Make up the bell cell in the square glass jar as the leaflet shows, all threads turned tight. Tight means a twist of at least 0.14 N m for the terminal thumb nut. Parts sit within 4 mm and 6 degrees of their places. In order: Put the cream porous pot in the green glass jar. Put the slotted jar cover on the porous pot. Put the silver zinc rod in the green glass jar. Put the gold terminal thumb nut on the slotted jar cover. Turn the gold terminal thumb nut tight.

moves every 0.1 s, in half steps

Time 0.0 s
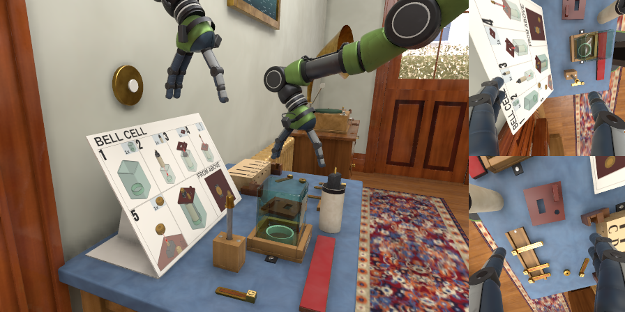C515 R549556465501600500420500560126t500425646i512574647m488574647e599471426 L481508415500600500580500440126t500575645i512426647m488426647e523421366

R502500497 L504500493
L503500495502500501500
L494506498504500505500
L479514503509498508500
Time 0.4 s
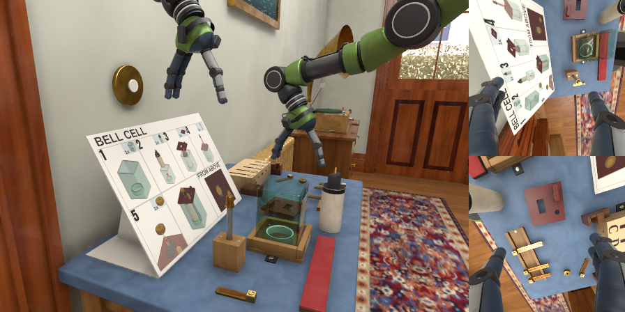C515 R549556465501600500420500560126t500425646i512574647m488574647e599471426 L480509416498600501580502440126t500575645i512426647m488426647e522422366

L463524505515498514500e502568482
L452528507518498519500e503578473
L446528505521498523500
L448526502521498523500
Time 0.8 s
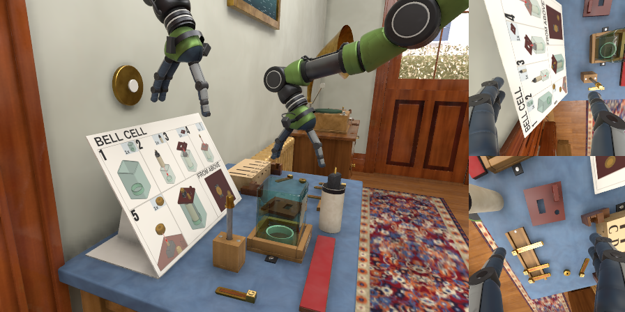C515 R549556465501600500420500560126t500425646i512574647m488574647e599470426 L470514418487598512579517442126t500575645i512426647m488426647e523435362

L456520498519498522500
L469512496515498517500
L482506495510498511500
hold
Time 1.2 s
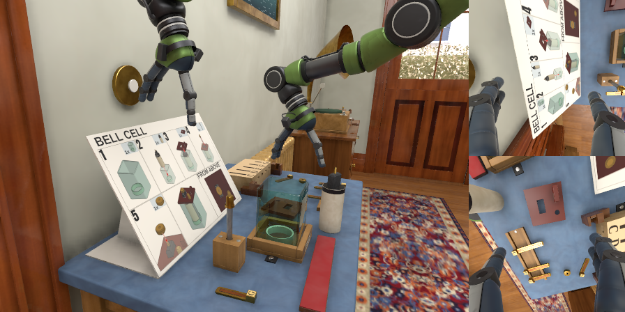C515 R549556465501600500420500560126t500425646i512574647m488574647e599470426 L464516418478596519578529445126t500575645i512426647m488426647e525445357

L501502496502500504500
L502500497
hold
hold
hold
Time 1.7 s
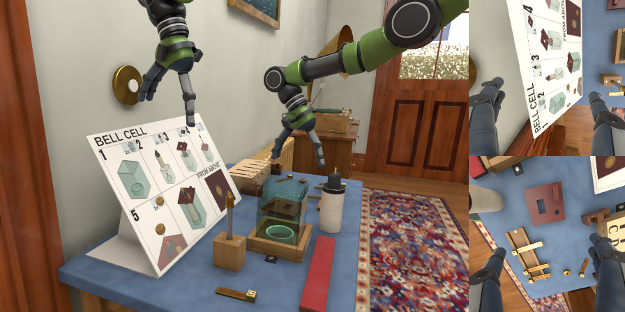C515 R549556465501600500420500560126t500425646i512574647m488574647e599470426 L464516418477595520578530445126t500575645i512426647m488426647e526447357

hold
L506500494
L507500493
L507500493
hold
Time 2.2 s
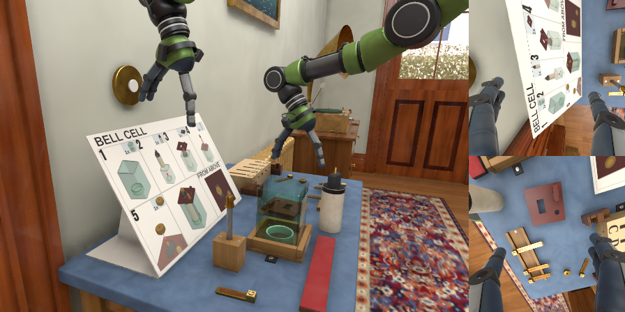C515 R549556465501600500420500560126t500425646i512574647m488574647e599470426 L465516418477595520578530445126t500575645i512426647m488426647e526449356

hold
hold
R496500502508498510500t500508500i500492500m500492500 L495510485502498504500
R492498502516492520500t500512500i500488500m500488500 L486522467506496506500
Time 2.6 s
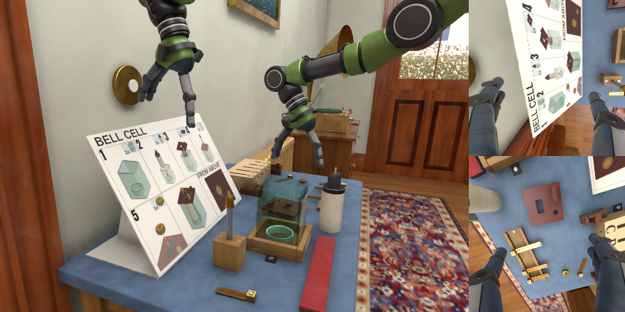C515 R548556465498600502420497560123t500429646i512570647m488570647e600471426 L464517417476595520578531445126t500575645i512426647m488426647e526450356

R492494495526480529500t500511500i500489500m500489500 L471532438510494511500
R497488483533466534500t500510499i500490499m500490499 L462536413512490515500
R505482470535446527500t500511500i500489500m500489500 L456536388514486519500
R511480462534430518500t500511500i500489500m500489500 L455534372513484520500
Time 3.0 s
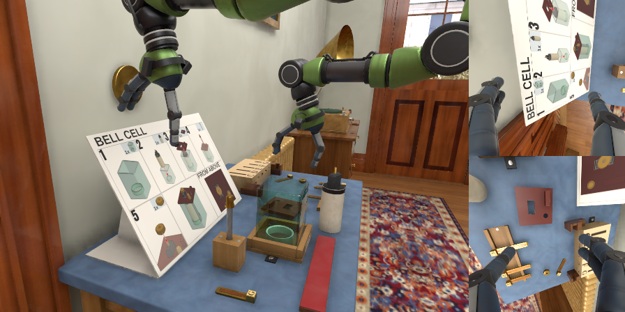C515 R547554463477596517411473536095t500443646i512556647m488556647e614485413 L457522402466591525578542453126t500575645i512426647m488426647e530464344

R513480458528420501500t500512500i500488500m500488500 L460528361513484520500
R515482459520416487500t500511500i500489500m500489500 L467522357510482521500
R515484462514416475500t500511500i500489500m500489500 L478514354508482520500
R517486463508416469500t500511500i500488500m500488500 L487508353507480519500
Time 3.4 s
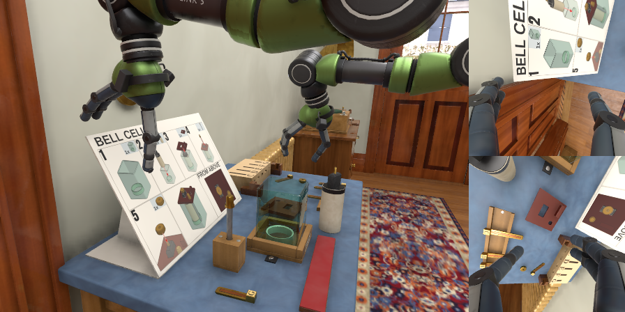C515 R549550456476596516404478485069t500456646i512543647m488543647e622491404 L451526377453584527576554464126t500575645i512426647m488426647e537479327

R519486464504416469500t500512500i500488500m500488500 L497500352507480519500
R520486463503416471500t500512500i500488500m500488500 L507494351506480520500
R522486462500414474500t500512500i500489500m500489500 L517488353504480519500
R522486462500412478500t500508498i500494499m500494499 L525484356502478518500
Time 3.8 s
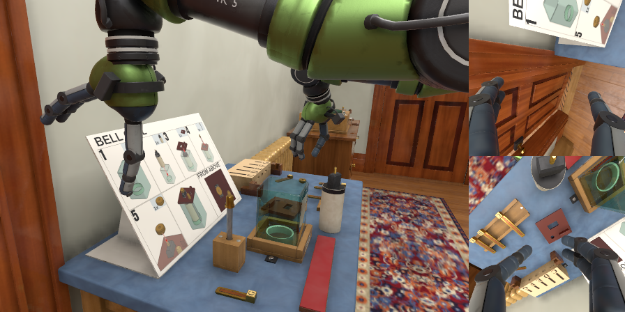C515 R552548449487599507422494438042t500470646i512530647m488530647e624493399 L452524350441577523573564475126t500575645i512426647m488426647e549489313

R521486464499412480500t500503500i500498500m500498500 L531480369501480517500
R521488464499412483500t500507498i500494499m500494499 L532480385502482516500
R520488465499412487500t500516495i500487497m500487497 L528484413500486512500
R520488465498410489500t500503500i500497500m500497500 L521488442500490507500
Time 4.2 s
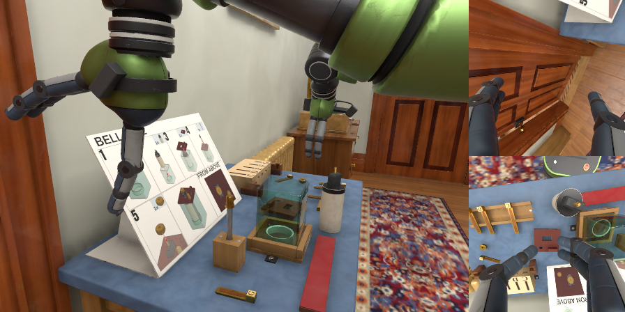C515 R556545443495600501464499407023t500481643i512521645m488521645e632495395 L456521331432571517569570483126t500575645i512426647m488426647e561494305

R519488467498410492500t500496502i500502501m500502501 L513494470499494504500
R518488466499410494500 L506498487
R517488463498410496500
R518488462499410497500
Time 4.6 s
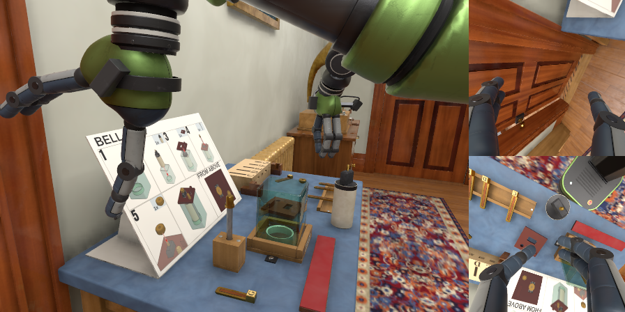C515 R559543436500600498519498402034t500474646i512525647m488525647e642497391 L457520328431571516569571484126t500575645i512426647m488426647e564495304

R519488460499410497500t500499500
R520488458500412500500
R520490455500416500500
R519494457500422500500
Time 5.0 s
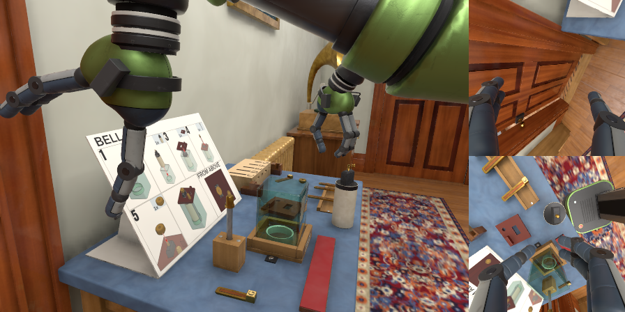C515 R562541429502600498566498425035t500473646i512526647m488526647e651498387 L457520328431571516569571484126t500575645i512426647m488426647e564495304

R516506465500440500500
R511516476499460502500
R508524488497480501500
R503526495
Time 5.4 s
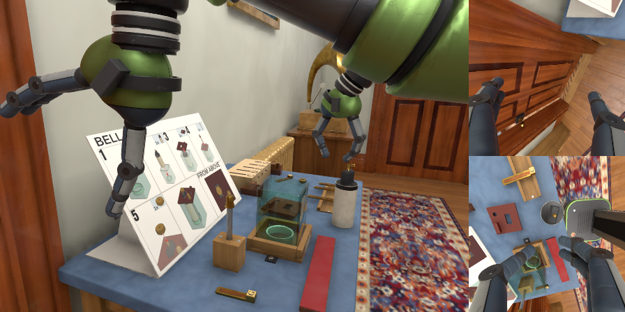C515 R563543425502600498582497442035t500473646i512526647m488526647e657497385 L457520329431571516569571484126t500575645i512426647m488426647e564495304

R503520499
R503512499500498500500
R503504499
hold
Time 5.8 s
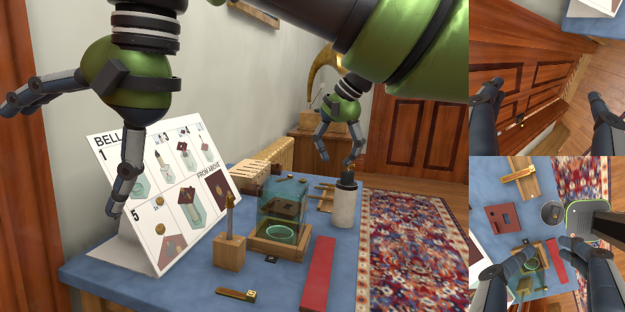C515 R564545425503600498582497443035t500473646i512526647m488526647e657497385 L457520329431571516569571484126t500575645i512426647m488426647e564495304

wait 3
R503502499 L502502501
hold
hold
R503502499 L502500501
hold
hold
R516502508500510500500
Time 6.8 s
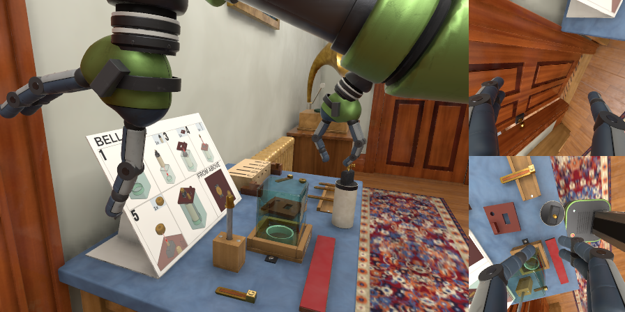C515 R564545425503600498582497443035t500473646i512526647m488526647e657497385 L457520329431571516569571484126t500575645i512426647m488426647e564495304

R530502517500520500500
R544502524502534501500
R549502527502544501500
R545500527502540501500
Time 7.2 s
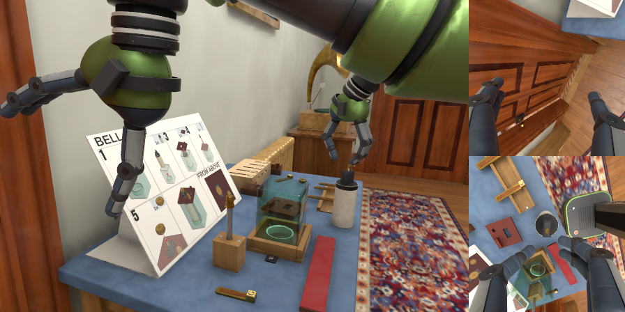C515 R571545429502600498569497427035t500473646i512526647m488526647e660497383 L457520329431571516569571484126t500575645i512426647m488426647e564495304

R536502521500530500500
R523502513 L503502499
hold
hold
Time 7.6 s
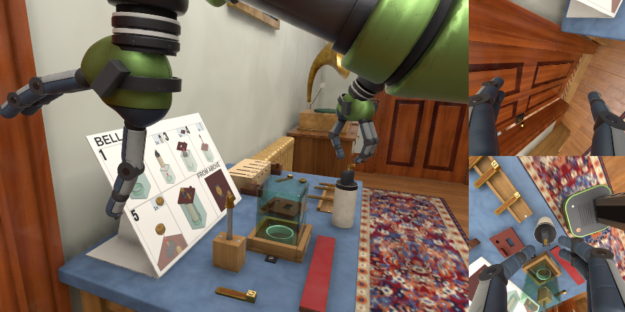C515 R574545431501600498561497421035t500473646i512526647m488526647e662497382 L457520329431571516569571484126t500575645i512426647m488426647e564495304

hold
R503520502500502500500
R505538503
R507554504502502501500
R506558502502502501500
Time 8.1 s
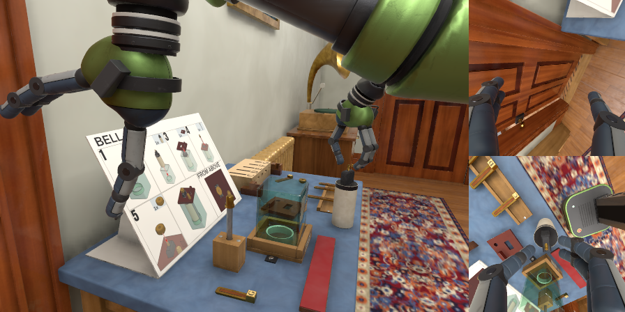C515 R574549432502600498561497421035t500473646i512526647m488526647e662497382 L457520329431571516569571484126t500575645i512426647m488426647e564495304

R504554501
R503544499
R503528499
hold
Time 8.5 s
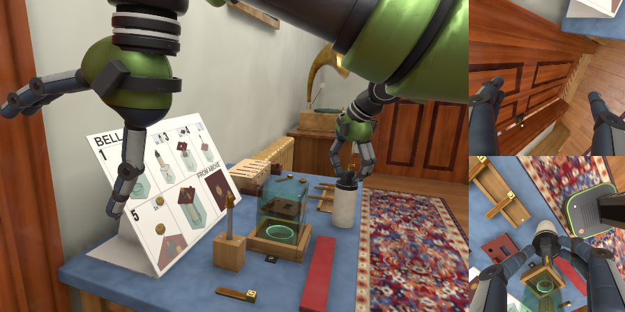C515 R575558432501600498560498420035t500473646i512526647m488526647e662497382 L457520329431571516569571484126t500575645i512426647m488426647e564495304

hold
hold
Rt500505500i500495500m500495500
R500502500
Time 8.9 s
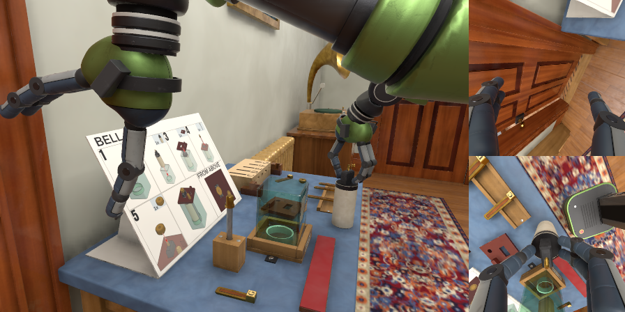C515 R575558432501600498560498420032t500475646i512524647m488524647e662497382 L457520329431571516569571484126t500575645i512426647m488426647e564495304

Rt500505500i500494500m500494500
Rt500506500i500494500m500494500
Rt500505500i500495500m500495500
Rt500506500i500494500m500494500
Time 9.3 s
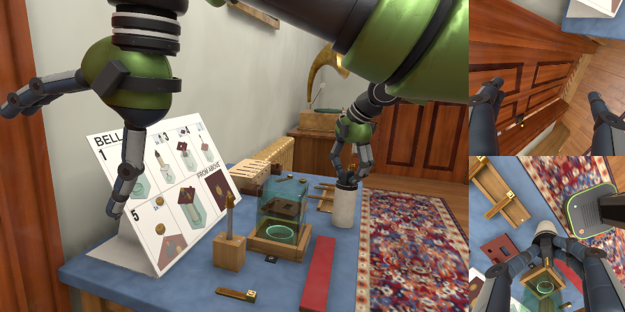C515 R575558432501600498560498420019t500481646i512518647m488518647e662497382 L457520329431571516569571484126t500575645i512426647m488426647e564495304

Rt500506500i500494500m500494500
Rt500506500i500494500m500494500
Rt500501500i500494500m500497500
Rt500507497i500495498m500494498
R503502499t500519490i500486493m500485493
Rt500530483i500478488m500477488
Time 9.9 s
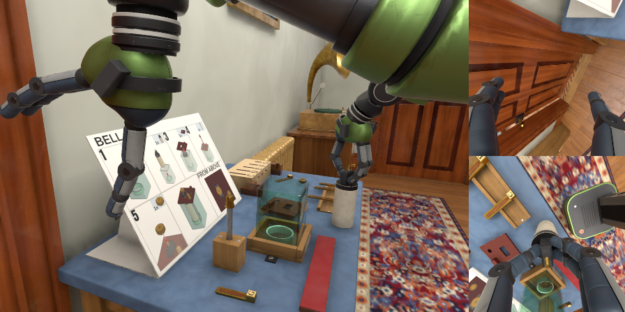C515 R575558432501600498560498420011t500485646i512513647m488514647e662497382 L457520329431571516569571484126t500575645i512426647m488426647e564495304

R503500499t500531481i500476487m500475487
R503488499t500530482
R501470498500502500500i500476488
R497440498500506500500t500529483
